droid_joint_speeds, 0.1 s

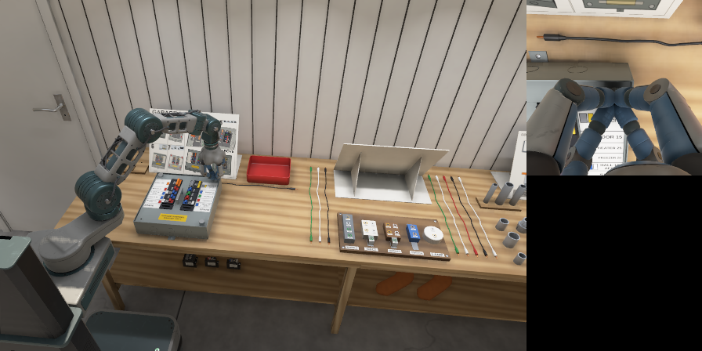R joints 30 9 44 77 1 59 95, 566 -385 894, -1 0 -100, -71 -71 1, 4, tips 0 -11 155, 11 0 155, 0 11 155, -11 0 155. Torso joints 595. Base. Camera -635 -696 1939, 76 6 -65, 9 -100 1

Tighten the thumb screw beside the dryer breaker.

[0.01, 0.01, 0.01, 0.05, 0.00, -0.06, -0.01, 1.00, 0.000, 0.000, 0.000, 0.000, 0.000, 0.000, 0.000, 0.000, 0.000, 0.000, 0.000, 0.000, 0.000, 0.000, 0.000, 0.00]
